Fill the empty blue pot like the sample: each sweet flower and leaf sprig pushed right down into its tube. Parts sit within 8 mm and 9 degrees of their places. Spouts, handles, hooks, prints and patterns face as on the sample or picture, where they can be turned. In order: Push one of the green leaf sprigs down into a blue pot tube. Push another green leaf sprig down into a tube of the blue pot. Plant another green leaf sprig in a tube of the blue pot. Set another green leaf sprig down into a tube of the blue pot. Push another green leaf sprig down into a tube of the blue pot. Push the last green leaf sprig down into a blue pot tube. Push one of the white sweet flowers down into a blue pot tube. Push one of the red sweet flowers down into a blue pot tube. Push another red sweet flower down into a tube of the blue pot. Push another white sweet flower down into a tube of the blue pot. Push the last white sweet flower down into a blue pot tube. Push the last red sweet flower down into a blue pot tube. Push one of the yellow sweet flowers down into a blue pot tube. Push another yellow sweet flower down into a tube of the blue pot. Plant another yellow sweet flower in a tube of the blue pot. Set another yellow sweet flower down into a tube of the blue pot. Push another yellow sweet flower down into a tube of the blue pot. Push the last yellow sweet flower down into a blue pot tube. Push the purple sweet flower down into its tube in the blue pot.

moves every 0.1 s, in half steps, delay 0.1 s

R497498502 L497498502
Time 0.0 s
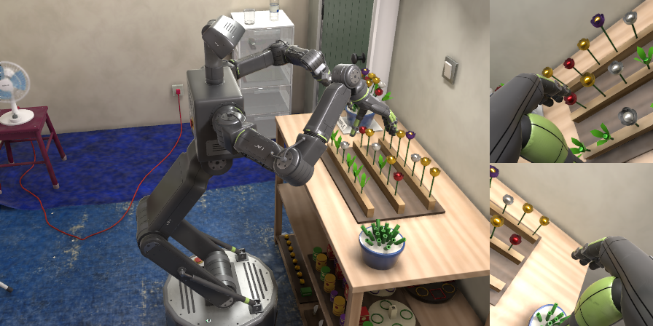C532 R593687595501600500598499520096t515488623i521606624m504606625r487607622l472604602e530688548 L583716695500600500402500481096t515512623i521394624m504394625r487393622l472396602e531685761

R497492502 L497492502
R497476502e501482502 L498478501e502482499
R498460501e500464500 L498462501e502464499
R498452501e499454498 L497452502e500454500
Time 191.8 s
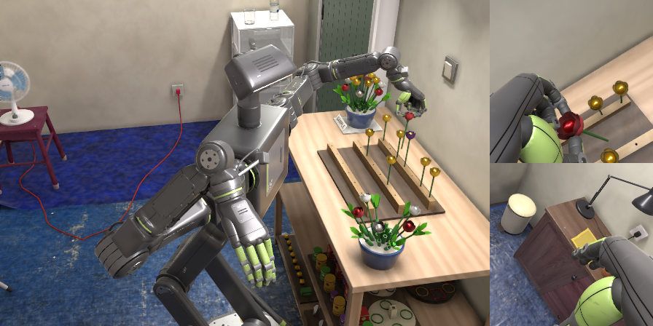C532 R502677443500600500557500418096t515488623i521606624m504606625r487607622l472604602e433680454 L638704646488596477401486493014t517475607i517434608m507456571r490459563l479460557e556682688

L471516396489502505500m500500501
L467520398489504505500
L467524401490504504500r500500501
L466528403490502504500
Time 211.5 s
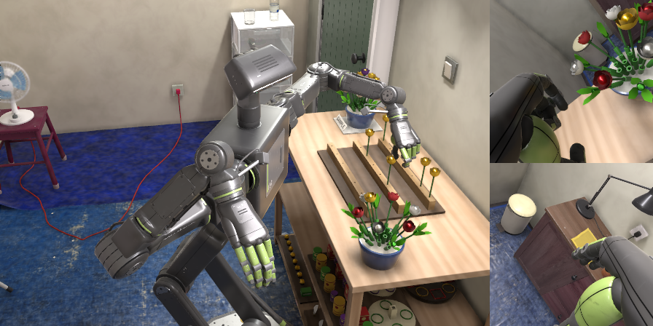C532 R502677443500600500557500418096t515488623i521606624m504606625r487607622l472604602e433680454 L624722605511599493485509598029t516483607i516423608m506456574r490460566l478461559e564680684

L571516576503480508500
L572518575504480507500
L571520574504480507500
L568524573504480507500
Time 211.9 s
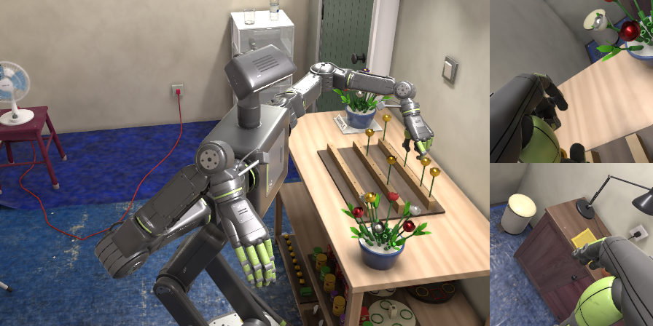C532 R502677443500600500557500418096t515488623i521606624m504606625r487607622l472604602e432680454 L642726624505600496468505595029t516483607i516423608m506456574r490460566l478461559e568679682

L567528571506482506500e530490477
L566536569506482506500e539492471
L560540564505484504500e538500470
L541542543504490502500e527506476
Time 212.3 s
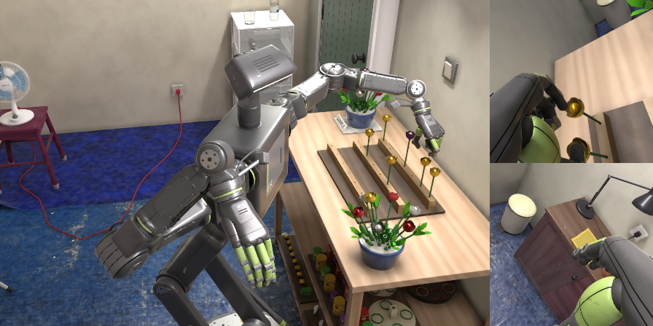C532 R502677443500600500557500418096t515488623i521606624m504606625r487607622l472604602e433680454 L655733637501600499457501590029t516483607i516423608m506456574r490460566l478461559e573678678

L521536522e517508485
L506520510
hold
hold
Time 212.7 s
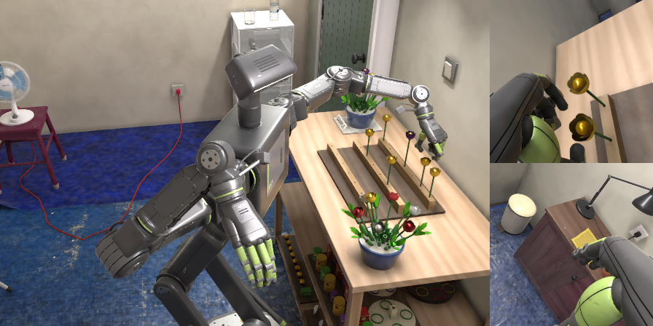C532 R502677443500600500557500418096t515488623i521606624m504606625r487607622l472604602e433680454 L659739642500600500454500589029t516483607i516423608m506456574r490460566l478461559e578680674

hold
L500498500
hold
L500506496
L497518492
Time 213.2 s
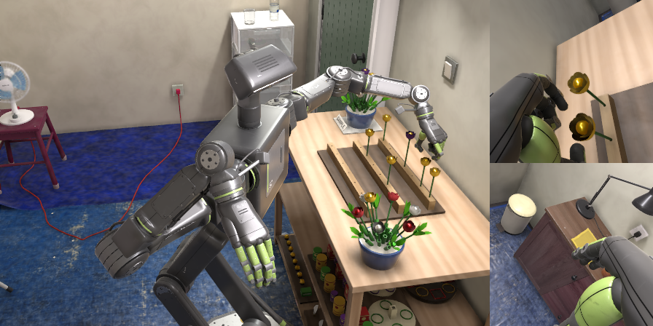C532 R502677443500600500557500418096t515488623i521606624m504606625r487607622l472604602e432680454 L659739642500600500454500589029t516483607i516423608m506456574r490460566l478461559e578680674

L497528492
L499532494
L499524498
hold
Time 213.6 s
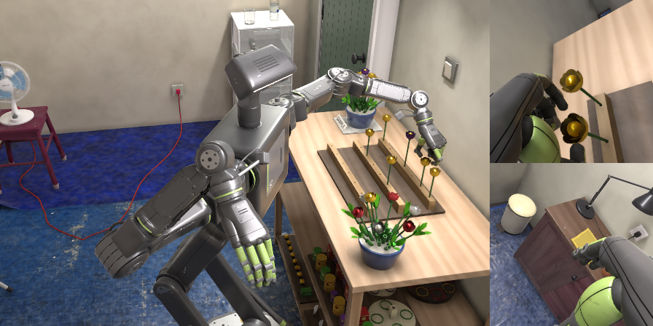C532 R502677443500600500557500418096t515488623i521606624m504606625r487607622l472604602e432680454 L659746641500600500454500589029t516483607i516423608m506456574r490460566l478461559e579682673

L500500500
hold
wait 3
L496498498
hold
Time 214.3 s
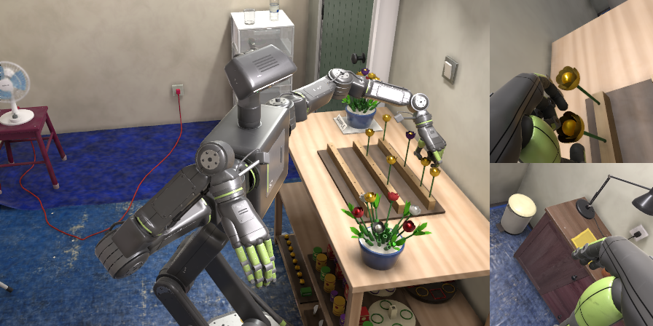C532 R502677443500600500557500418096t515488623i521606624m504606625r487607622l472604602e432680454 L659747641500600500454500589029t516483607i516423608m506456574r490460566l478461559e579682673

hold
hold
Lt500495500i500505500
hold
Li500505500
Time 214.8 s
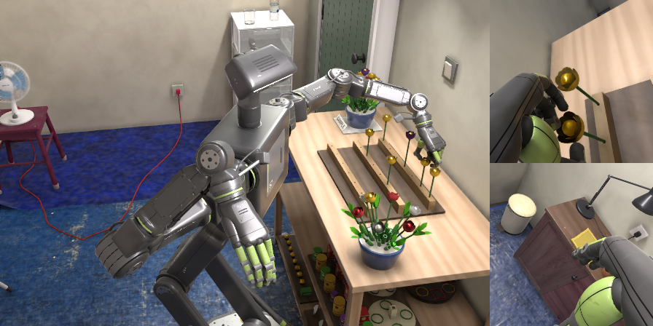C532 R502677443500600500557500418096t515488623i521606624m504606625r487607622l472604602e432680454 L659746640500600500454500589025t516481607i516426608m506456574r490460566l478461559e578682674

Lt501497500i501505500
hold
hold
Lt499501499i500501499r500500499
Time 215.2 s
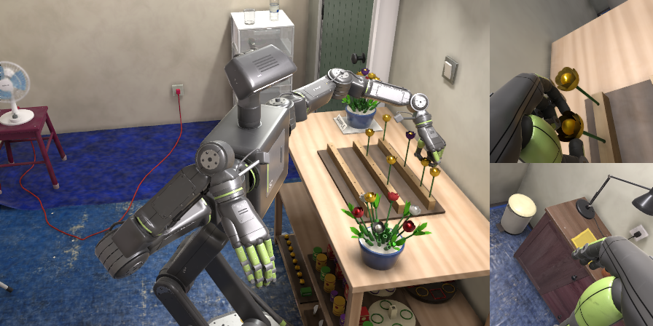C532 R502677443500600500557500418096t515488623i521606624m504606625r487607622l472604602e432680454 L659746640500600500454500589019t517478607i517431608m506456574r490460566l478461559e578682674

Lt499500499i500502499m500500497r500500497l501500498
hold
Lt500498500i500503500m500500497r500500497l501500497
Lm500500497r500500497
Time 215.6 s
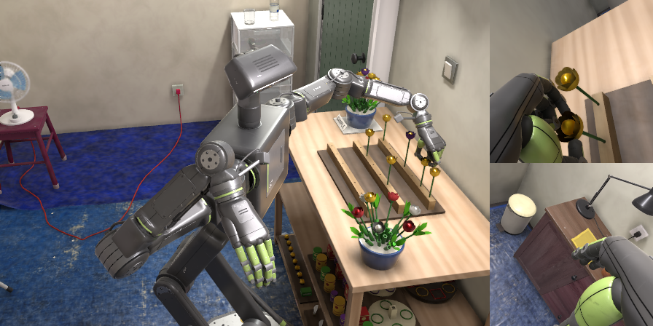C532 R502677443500600500557500418096t515488623i521606624m504606625r487607622l472604602e432680454 L659747640500600500454500589018t516478606i517433607m506456571r490460563l479461557e578682674

Lt501497500i501503500m500500497r500500497l500500498
L500494500i501504499m500500497l500499498
L499488498t500497499m500500497r500499498
L499474498i500504499l500499499
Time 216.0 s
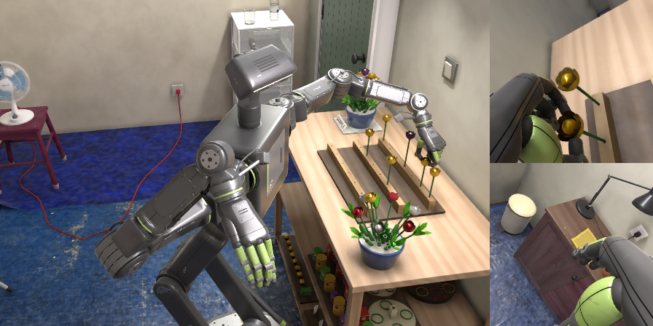C532 R502677443500600500557500418096t515488623i521606624m504606625r487607622l472604602e432680454 L659746640500600500454500589016t517476606i518434608m506456567r490460560l479460554e578682674

L498456501r500499499
L495436496t500499499i500503499
L493418488498502501500t500500499m500500501
L484412470497508502500t500501500i500502500m500500502r500500501l500501501e494470501
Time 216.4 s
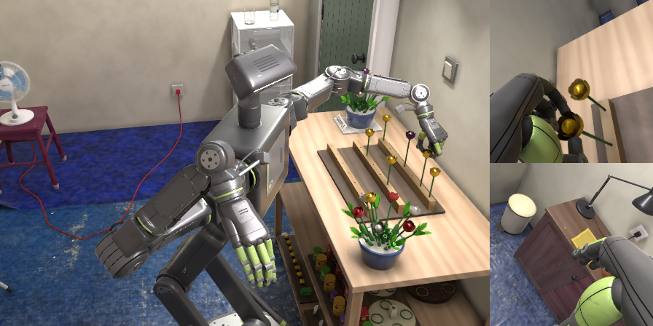C532 R502677443500600500557500418096t515488623i521606624m504606625r487607622l472604602e432680454 L658732639500600500455500589015t517475606i517434608m506456566r490459559l478459554e577679675

L473422449498518504500m500500503r500500502l500501502
L465432432497526507500m500500503r500500503
L461440425495530508500i500501499l501500502
L459446422494530506500m500500502
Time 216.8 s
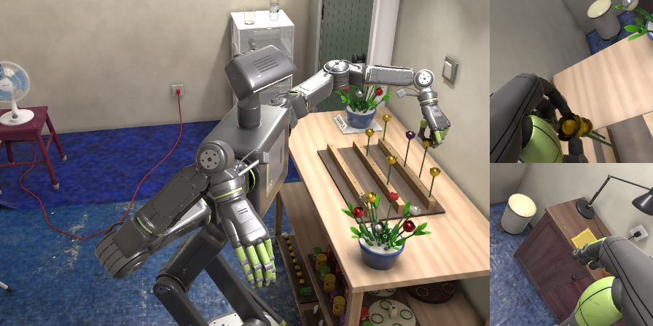C532 R502677443500600500557500418096t515488623i521606624m504606625r487607622l472604602e433681454 L651717626496600498471501596016t517476606i517435608m506456570r490459562l478460556e578673673

L460450419494530506500r500501501
L458454420493532507500r500501501l500501501e522482475
L456456417493532507500e521480473
L456460417493530507500t499499500e520480471
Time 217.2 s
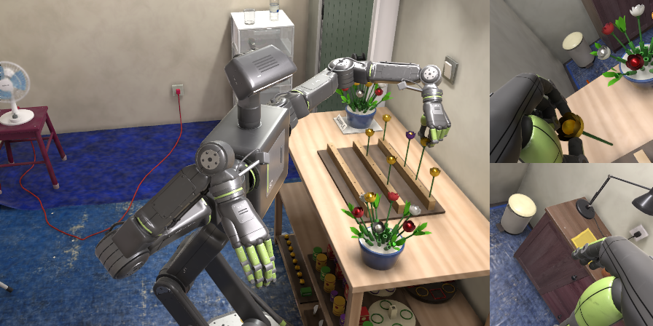C532 R502677443500600500557500418096t515488623i521606624m504606625r487607622l472604602e433680454 L641707608491599495494505600016t517476606i517435607m506456571r490460563l479461557e582669668

L454464418491530505500t500498500i501502500m500500499r500499499l500499499e522484470
L453466416491530505500e522486467
L453472416491530505500i500502499e525488464
L452478415489530505500t500500499i500502499e525490461
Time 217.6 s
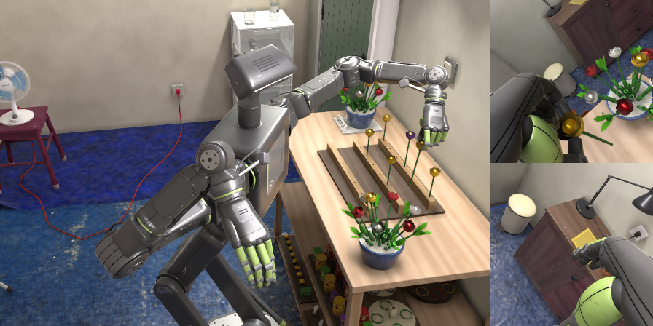C532 R502677443500600500557500418096t515488623i521606624m504606625r487607622l472604602e432680454 L631700589486599492517511598015t517475607i518435608m506456570r490459563l478460556e587666661

L452484415489530505500e526494458
L453504423490530504500i500501500m500500501r500500501l501501501e526502458
L458534436490528504500e526522465
L467564457490522504500m500500502e522546479
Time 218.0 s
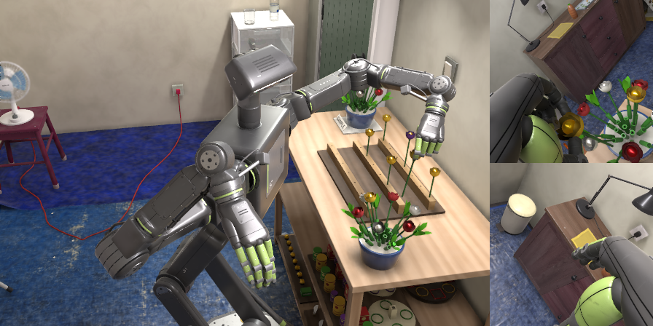C532 R502677443500600500557500418096t515488623i521606624m504606625r487607622l472604602e433680454 L621700573481598489536517592015t517476606i518435608m506457571r490459563l479461557e591665654

L475582478492514503500l500500501e513548494
L480580491497508502500t500500501r500501501
L486560497
L492536498m500500501
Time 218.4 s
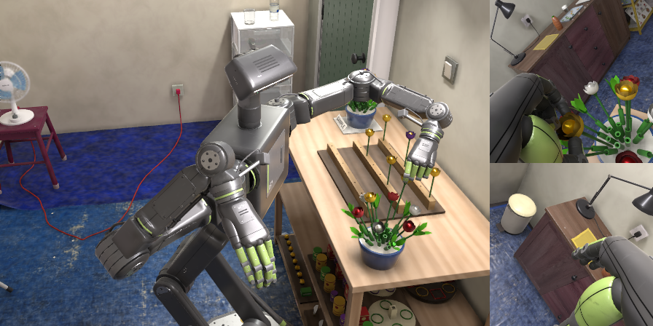C532 R502677443500600500557500418096t515488623i521606624m504606625r487607622l472604602e433680454 L616718568478597488545521587015t517476607i517435608m506457572r491460564l479461558e594676652

hold
L498500501499500498500
hold
hold
